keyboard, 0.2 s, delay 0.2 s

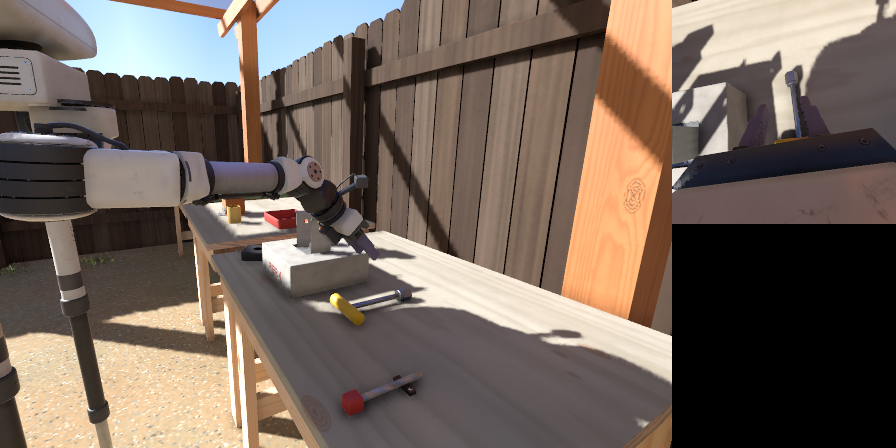R 67 226 710, 58 74 34, 52 -1 -86, 44. Base. Camera 358, 0 23 97, 100 -1 0

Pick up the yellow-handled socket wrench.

> d1 f27 s1
